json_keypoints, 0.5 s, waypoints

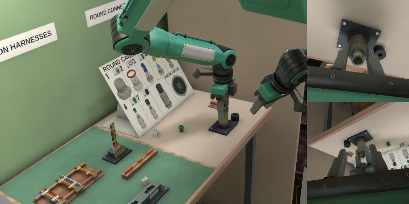R 210 -58 955, 56 0 -83, 0 100 0, 45. L 382 -57 865, -1 -1 -100, 47 -88 0, 33. Base. Camera -498 709 1528, 78 -43 -46, -52 -85 -9
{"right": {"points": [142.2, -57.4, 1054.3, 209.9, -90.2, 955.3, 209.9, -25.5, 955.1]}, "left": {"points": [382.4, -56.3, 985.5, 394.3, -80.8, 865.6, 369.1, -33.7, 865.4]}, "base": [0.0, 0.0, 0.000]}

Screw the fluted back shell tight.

{"right": {"points": [142.0, -57.2, 1054.4, 209.6, -90.0, 955.4, 209.7, -25.3, 955.1]}, "left": {"points": [382.3, -56.7, 985.7, 381.0, -80.9, 866.0, 381.9, -35.4, 865.4]}, "base": [0.1, 0.2, 0.000]}
